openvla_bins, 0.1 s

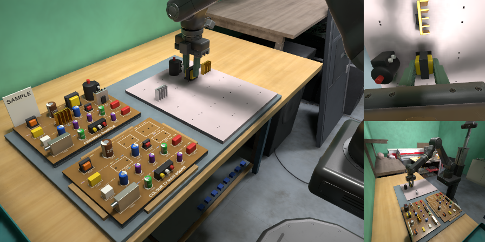R 32 -172 1006, -1 80 60, 76 39 -51, 31. Camera 1291, 1 -80 -60

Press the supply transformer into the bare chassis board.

125 121 114 128 128 128 1
